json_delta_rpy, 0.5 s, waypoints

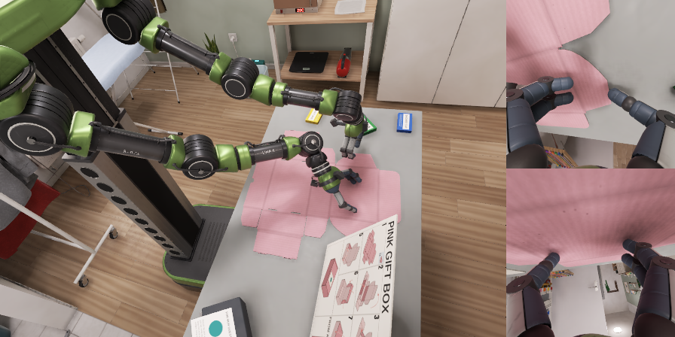R 767 -16 902, 68 2 -73, 4 100 7, 92, tips 0 -55 145, 12 54 147, -12 54 147. L 762 158 912, 3 -23 -97, 39 90 -20, 45, tips 0 32 130, 12 -30 130, -12 -30 130. Base. Camera 709 -564 1769, -28 57 -78, 96 21 -19

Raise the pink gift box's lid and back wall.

{"right": {"position": {"x": -0.8, "y": -0.1, "z": -8.5}, "rotation": {"roll": 0.0, "pitch": 0.5, "yaw": -0.2}, "thumb": {"thumb_x": 0.0, "thumb_y": 1.0, "thumb_z": 1.0}, "index": {"index_x": 0.0, "index_y": 1.4, "index_z": 0.2}, "middle": {"middle_x": 0.0, "middle_y": 0.1, "middle_z": 0.0}}, "left": {"position": {"x": -3.0, "y": -3.0, "z": -24.3}, "rotation": {"roll": -0.8, "pitch": -1.2, "yaw": -6.1}, "thumb": {"thumb_x": 0.0, "thumb_y": -0.9, "thumb_z": -0.4}, "index": {"index_x": 0.0, "index_y": -0.3, "index_z": 0.1}, "middle": {"middle_x": 0.0, "middle_y": -0.3, "middle_z": 0.1}}, "base": {"forward": 0.0, "left": 0.1, "turn_left": 0.0}}
